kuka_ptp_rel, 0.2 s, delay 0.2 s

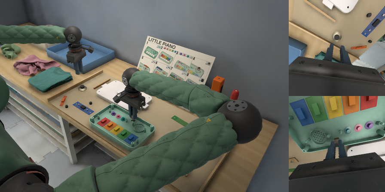R joints 106 28 -106 116 99 -77 81, 642 17 55, 0 0 -100, -6 100 0, 11. L joints 124 72 -118 118 -80 89 -25, 644 432 129, 0 0 -100, -93 -38 0, 22. Torso joints 459. Camera 33 -596 802, 60 54 -59, 67 -74 1

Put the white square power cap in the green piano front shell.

R: PTP_REL {A1 -0.25, A2 0.00, A3 -0.13, A4 0.00, A5 -0.30, A6 0.15, A7 0.03}
R: GRIP(0.3)
